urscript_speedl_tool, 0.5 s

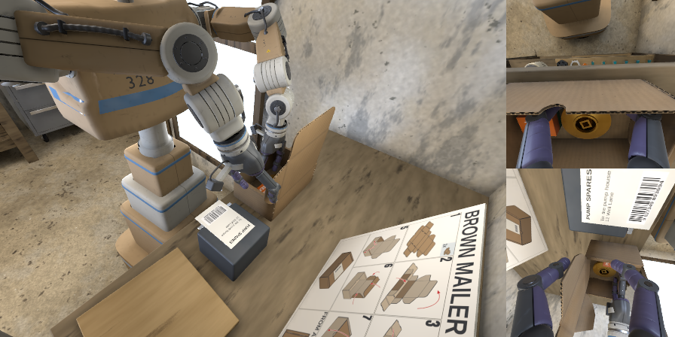R 35 377 364, 35 92 16, -76 18 63, 63, tips 0 -40 146, 0 40 147. L 82 498 561, -2 100 -2, 64 3 77, 51, tips 0 34 145, 0 -34 147. Base. Camera 1357, 4 65 76, 100 -7 0

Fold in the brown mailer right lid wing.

speedl(in_tool([-0.012, 0.062, -0.004, 0.00, 0.00, 0.00]), a=5) # right
rq_move(127) # right
set_thumb([0.000, 0.000, 0.000]) # right
set_index([0.000, 0.000, 0.000]) # right
speedl(in_tool([-0.001, 0.000, 0.000, 0.00, 0.00, 0.00]), a=5) # left
rq_move(149) # left
set_thumb([0.000, 0.001, 0.003]) # left
set_index([0.000, 0.000, 0.000]) # left
set_base([0.000, 0.000, 0.000])
